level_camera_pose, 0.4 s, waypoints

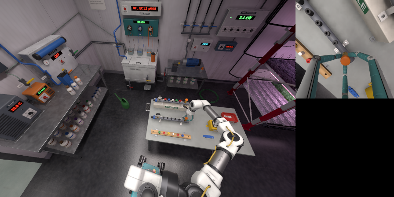R 424 1025 488, 0 100 0, 97 1 23, 24, tips 0 -16 199, 18 8 199, -17 11 199. Base. Camera 1120, 0 80 60, 100 1 0
R606756372500600500597501523024t500500500i500500500m500500500 B500500500

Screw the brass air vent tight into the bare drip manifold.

R606756372500600500575500433010t500513496i479492493m516487494
